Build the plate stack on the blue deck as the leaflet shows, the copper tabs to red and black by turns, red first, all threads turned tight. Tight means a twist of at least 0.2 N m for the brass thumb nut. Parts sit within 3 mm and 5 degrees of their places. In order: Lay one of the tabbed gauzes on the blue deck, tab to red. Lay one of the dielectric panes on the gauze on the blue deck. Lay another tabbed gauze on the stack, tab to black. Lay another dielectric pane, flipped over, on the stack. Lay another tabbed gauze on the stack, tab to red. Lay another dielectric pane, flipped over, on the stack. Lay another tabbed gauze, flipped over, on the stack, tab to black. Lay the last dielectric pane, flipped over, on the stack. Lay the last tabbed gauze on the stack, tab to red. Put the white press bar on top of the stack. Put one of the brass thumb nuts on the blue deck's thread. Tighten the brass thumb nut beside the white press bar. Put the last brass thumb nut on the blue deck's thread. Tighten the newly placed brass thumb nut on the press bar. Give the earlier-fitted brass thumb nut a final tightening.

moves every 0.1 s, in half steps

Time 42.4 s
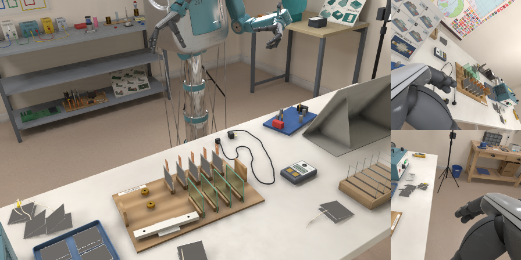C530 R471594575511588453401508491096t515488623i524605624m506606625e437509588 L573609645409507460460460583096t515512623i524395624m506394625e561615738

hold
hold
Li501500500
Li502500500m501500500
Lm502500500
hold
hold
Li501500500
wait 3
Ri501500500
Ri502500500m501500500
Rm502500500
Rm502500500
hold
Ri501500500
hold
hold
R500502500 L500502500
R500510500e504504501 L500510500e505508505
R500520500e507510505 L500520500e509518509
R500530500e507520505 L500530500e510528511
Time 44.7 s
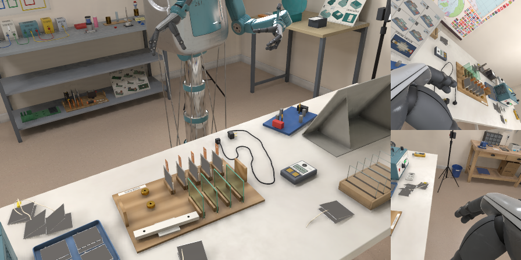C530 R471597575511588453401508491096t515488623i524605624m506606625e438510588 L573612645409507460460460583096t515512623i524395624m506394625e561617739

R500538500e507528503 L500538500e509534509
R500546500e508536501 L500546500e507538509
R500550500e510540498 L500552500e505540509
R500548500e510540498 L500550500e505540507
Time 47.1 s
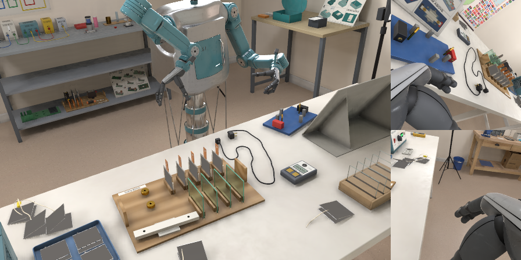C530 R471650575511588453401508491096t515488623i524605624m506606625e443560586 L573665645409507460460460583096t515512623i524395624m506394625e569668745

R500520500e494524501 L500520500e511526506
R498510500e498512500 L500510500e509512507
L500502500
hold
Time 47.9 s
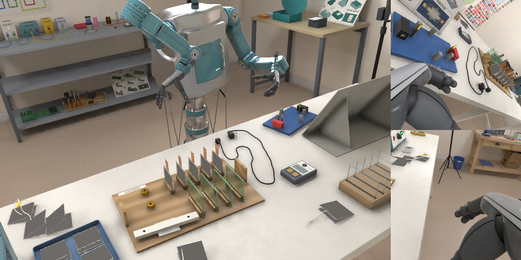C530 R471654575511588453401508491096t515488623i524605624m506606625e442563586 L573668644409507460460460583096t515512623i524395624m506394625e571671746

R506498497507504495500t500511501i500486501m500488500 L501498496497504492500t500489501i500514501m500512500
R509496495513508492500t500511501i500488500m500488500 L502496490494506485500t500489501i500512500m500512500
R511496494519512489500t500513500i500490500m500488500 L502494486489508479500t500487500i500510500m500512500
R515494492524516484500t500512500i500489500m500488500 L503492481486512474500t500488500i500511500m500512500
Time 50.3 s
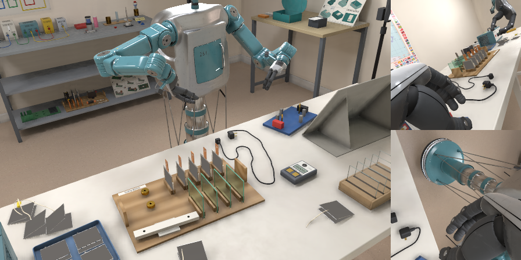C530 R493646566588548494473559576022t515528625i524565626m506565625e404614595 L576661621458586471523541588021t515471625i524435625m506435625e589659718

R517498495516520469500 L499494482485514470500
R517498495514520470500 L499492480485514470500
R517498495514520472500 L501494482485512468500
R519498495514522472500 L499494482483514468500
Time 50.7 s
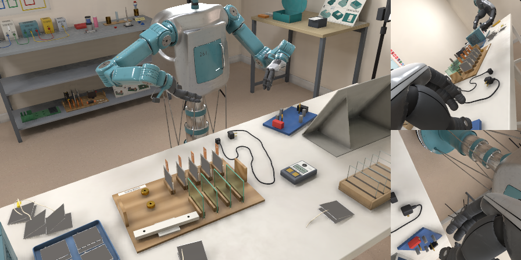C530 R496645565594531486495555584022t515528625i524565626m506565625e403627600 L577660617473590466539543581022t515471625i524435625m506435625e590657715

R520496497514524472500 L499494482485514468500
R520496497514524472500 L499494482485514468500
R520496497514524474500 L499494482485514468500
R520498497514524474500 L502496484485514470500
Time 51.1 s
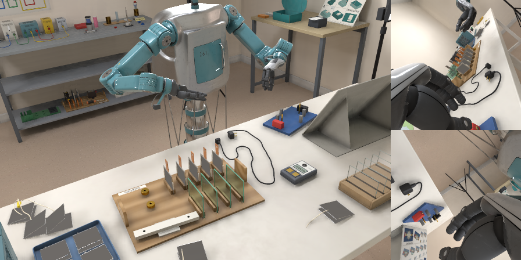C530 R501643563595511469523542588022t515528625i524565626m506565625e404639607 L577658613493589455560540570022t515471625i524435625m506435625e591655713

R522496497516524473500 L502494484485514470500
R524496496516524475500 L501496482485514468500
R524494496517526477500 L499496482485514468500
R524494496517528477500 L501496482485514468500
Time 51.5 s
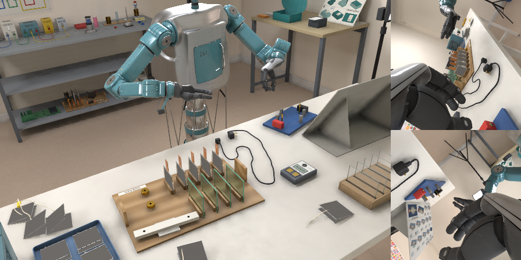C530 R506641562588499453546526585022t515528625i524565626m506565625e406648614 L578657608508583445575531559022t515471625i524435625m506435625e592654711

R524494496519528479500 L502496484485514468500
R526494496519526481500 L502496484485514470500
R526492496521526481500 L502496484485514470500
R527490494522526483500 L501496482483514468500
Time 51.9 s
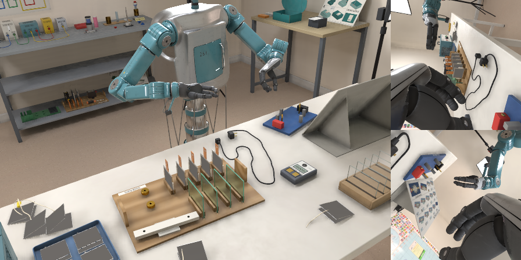C530 R511639560576494435565505576022t515528625i524565626m506565625e408654619 L579656604520573435586518547022t515471625i524435625m506435625e593652709

R527490494524526486500 L501498482485514468500
R529490493527526490500 L502498484488512472500
R529488493527524490500 L500498488488510477500
R528486496523520492500 L501498492492508485500
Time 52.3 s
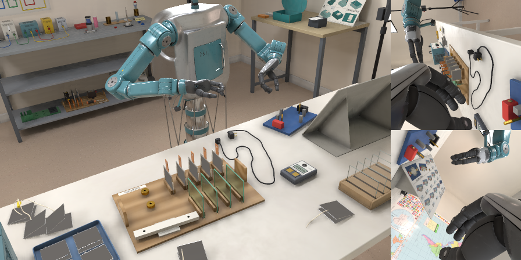C530 R516638558564500423577488563022t515528625i524565626m506565625e405646613 L579655601527562427592505539022t515471625i524435625m506435625e593651708

R524488498521514495500e485348399 L501498496495504491500
R522490497522514497500e511388425 L501500496497502494500
R525488490526516498500e524436448
R528486488531516501500e532466459
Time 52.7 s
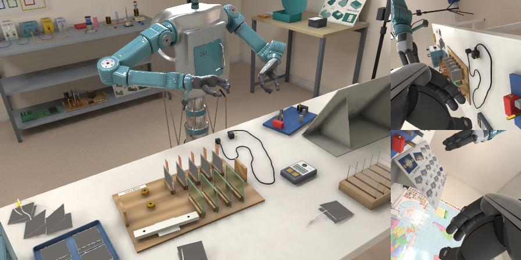C530 R522636557553514416583473548022t515528625i524565626m506565625e405621596 L580655599529558423593500536022t515471625i524435625m506435625e593651708

R530484487535514505500e533484467
R533484489537510506500e536490470
R535484489538504508500
R535484489538498510500
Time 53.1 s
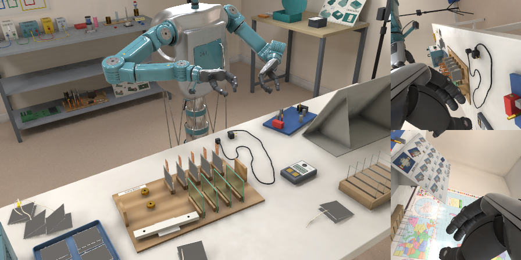C530 R527633554545535418588467534022t515528625i524565626m506565625e413619589 L580655599529557423593500536022t515471625i524435625m506435625e593651708

R533482489536494513500
R530482487535490515500
R529484490532488513500
R525484492526488510500
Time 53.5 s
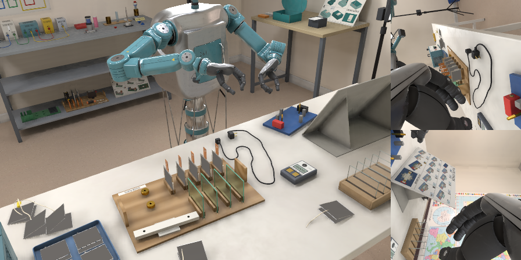C530 R534631551544561434590467530022t515528625i524565626m506565625e421615583 L579655599529558424593500536022t515471625i524435625m506435625e593651708

R517488493520490509500
R512494496513492506500
R506498499
hold
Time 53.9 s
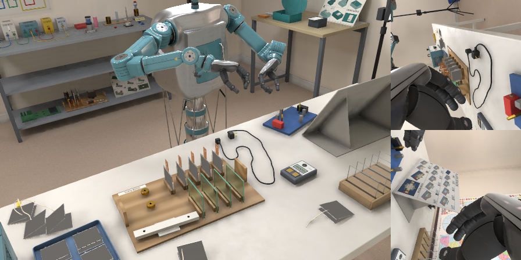C530 R537630551544569443590468531022t515528625i524565626m506565625e425613581 L579655599529558424593501536022t515471625i524435625m506435625e593651708

R500498500
hold
hold
B500496500
B499489501
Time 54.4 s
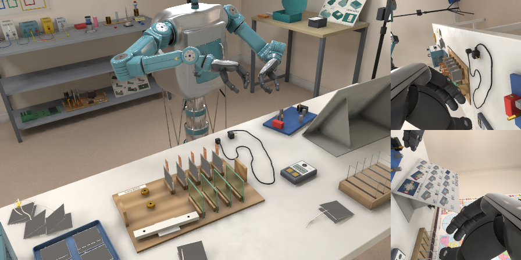C530 R537629550544569443590468531022t515528625i524565626m506565625e425613581 L579655599529557423593501536022t515471625i524435625m506435625e593651708

B499481502
B498472503
B498464504
B498458505
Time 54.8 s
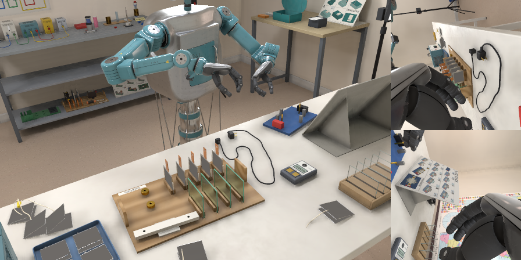C530 R530629543545569443589468532022t515528625i524565626m506565625e417614572 L571655592529558424593501536022t515471625i524435625m506435625e584651701

B498452506
B497446506
B496441507
B496438507
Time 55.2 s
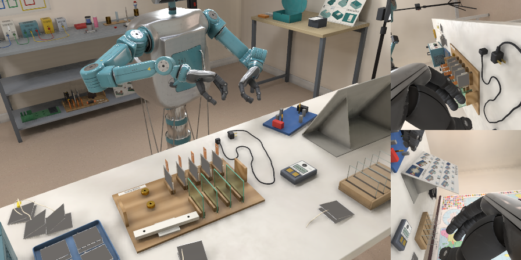C530 R515630528546569444589468534022t515528625i524565626m506565625e401614555 L556655578531558424592501538022t515471625i524435625m506435625e566651687

B497435508
L500500500 B497433508
B496432508
B496432507
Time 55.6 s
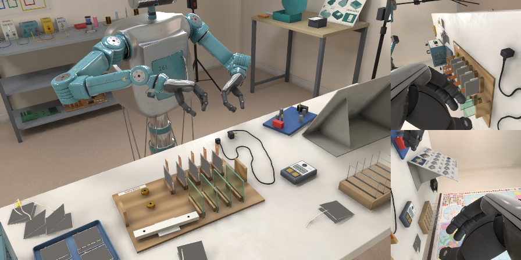C530 R494630506548569445588468536022t515528625i524565626m506565625e383613533 L533655557533558425591501541022t515471625i524435625m506435625e544651669

B496433507
B497435508
B497438508
B497442506
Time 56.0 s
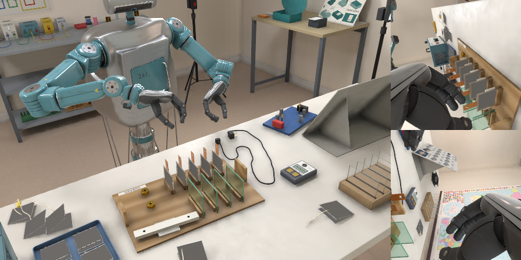C530 R477630487549569447587468538022t515528625i524565626m506565625e365613511 L515655539535558426590500543022t515471625i524435625m506435625e523651651

B497447505
B497453505
B498460505
B498467504
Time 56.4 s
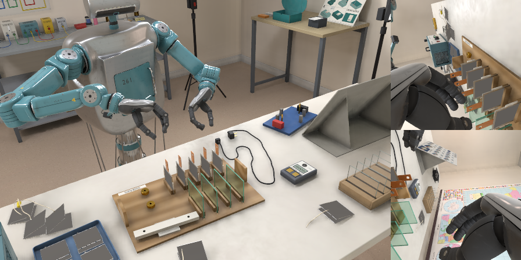C530 R466630475550569447586468539022t515528625i524565626m506565625e351613495 L503655527536558427590500544022t515471625i524435625m506435625e507651637

B498474503
B499482502
B500490501
hold
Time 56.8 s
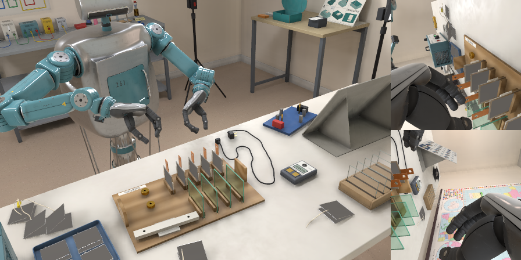C530 R461630469550569448586468540022t515528625i524565626m506565625e346613489 L498655522536558427589500545022t515471625i524435625m506435625e501651632

hold
hold
hold
hold
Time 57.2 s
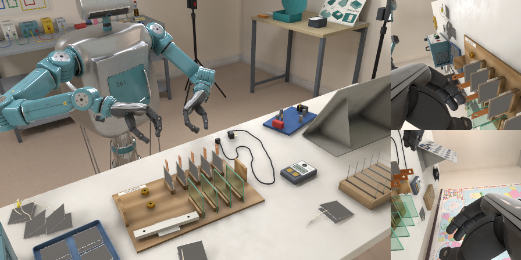C530 R461630469550569448586468540022t515528625i524565626m506565625e346613489 L498655522536558427589501545022t515471625i524435625m506435625e501651632

hold
hold
L500498500
L502496500
L504492499
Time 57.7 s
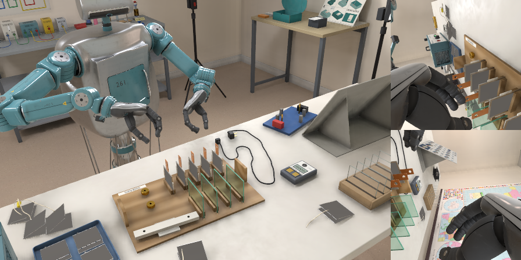C530 R461630469550569448586468540022t515528625i524565626m506565625e346613489 L498654522536558427589501545022t515471625i524435625m506435625e502651632

L504490501
L504492501
L502494500
L502498500
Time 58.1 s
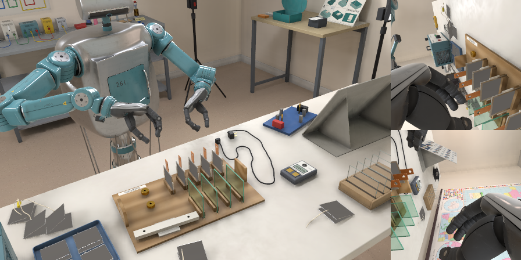C530 R461630469550569448586468540022t515528625i524565626m506565625e346613489 L499653522536558427589501545022t515471625i524435625m506435625e502650631

hold
hold
B503502500
B509505500
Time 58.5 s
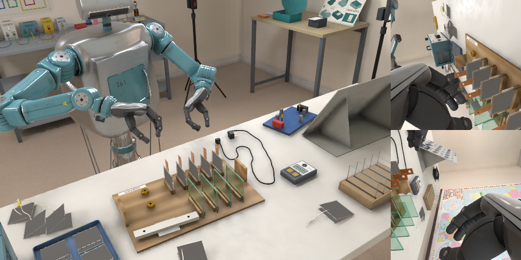C530 R462629469550569448586468540022t515528625i524565626m506565625e347613488 L500652522536557427589500545022t515471625i524435625m506435625e503650631

B513507499
B510506499
L500500500
L494496501500500498500
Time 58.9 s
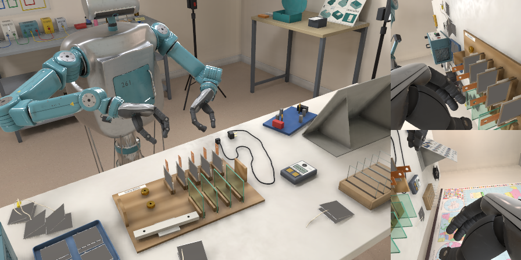C530 R466630468550569448586468540022t515528625i524565626m506565625e351614488 L504653521536558427590501545022t515471625i524435625m506435625e507650630

hold
hold
hold
hold
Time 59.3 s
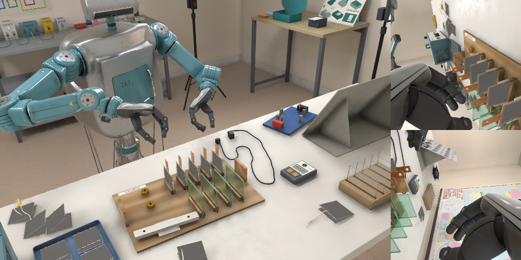C530 R466630468550569448586468540022t515528625i524565626m506565625e351613488 L504652521537557427589500545022t515471625i524435625m506435625e507650630

hold
hold
hold
L500508500
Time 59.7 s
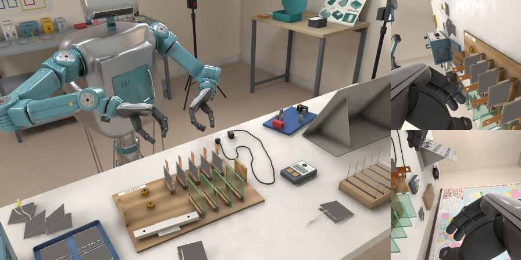C530 R466630468550569448586468540022t515528625i524565626m506565625e351613488 L504652521537557427590500545022t515471625i524435625m506435625e507650630

L500516500
L500532500
L500544500
L500550500
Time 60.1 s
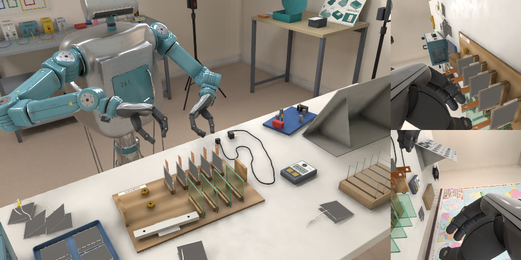C530 R466630468550569448586468540022t515528625i524565626m506565625e351613488 L504660521536557427590500545022t515471625i524435625m506435625e506652632

L500548498
L500536498
L500522500
L500510500
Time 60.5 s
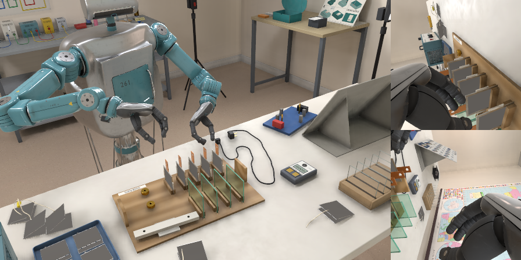C530 R466630468550569448586468540022t515528625i524565626m506565625e351613488 L504667521536557427590500545022t515471625i524435625m506435625e504655633

hold
L500500500
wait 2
L501504496
L505510491
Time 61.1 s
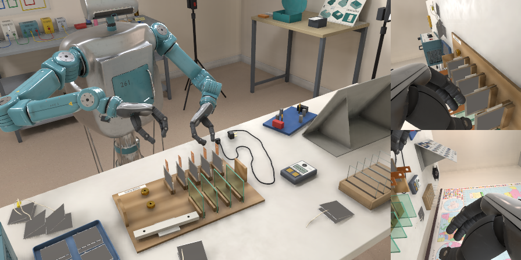C530 R466629468550569447586468540022t515528625i524565626m506565625e351613488 L504667520537557427589500545022t515471625i524435625m506435625e503655633

L508518485
L509524480
L509524480
L509522482
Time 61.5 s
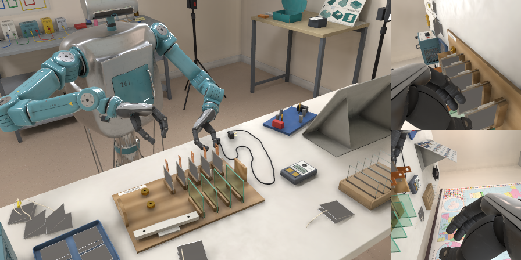C530 R466630468550569447586468540022t515528625i524565626m506565625e351613488 L506672516536557427590500545022t515471625i524435625m506435625e502655630

L508520485
L506518487
L504514489
L503510493
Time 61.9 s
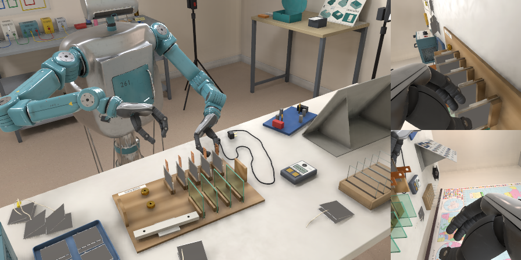C530 R466630468550569447586468540022t515528625i524565626m506565625e351613488 L507676514536557427590500544022t515471625i524435625m506435625e501655627

hold
hold
L500500500t500496500i500502500m500503500
Lt500494500i500505500m500505500
Lt500494500m500505500
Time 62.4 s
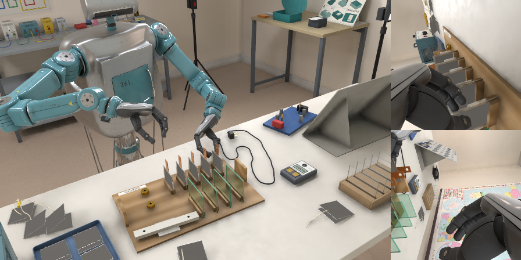C530 R466630468550569447586468540022t515528625i524565626m506565625e351613488 L507676513536557427590500545014t515467625i524438625m506438626e501655627

Lt500494500i500505500m500505500
Lt500495500i500505500m500505500
Lt500495500i500505500m500505500
Lt500495500i500505500m500506500
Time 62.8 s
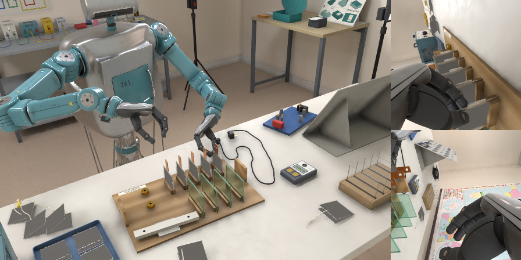C530 R466630468550569447586468540022t515528625i524565626m506565625e351613488 L507676513536557427590500545002t515461625i524444625m506444626e501655627

Lt500495500i500505500m500506500
Li500504500m500503500
Lt501494498i499501499m500501498
Lt501490496i499502498m500503497
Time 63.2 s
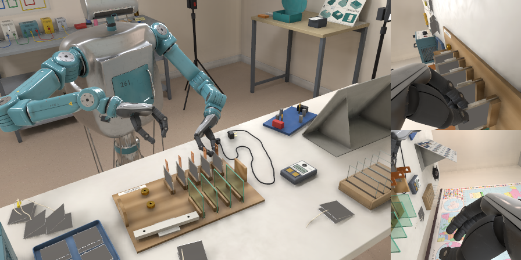C530 R466630468550569447586468540022t515528625i524565626m506565625e351613488 L507676513536557427590500545000t515460625i524446626m507446626e501655627

Lt501488495i498503498m499505497
Lt501490496i499504498
Li499505498m499506497
L500496500
L500492500t501490497
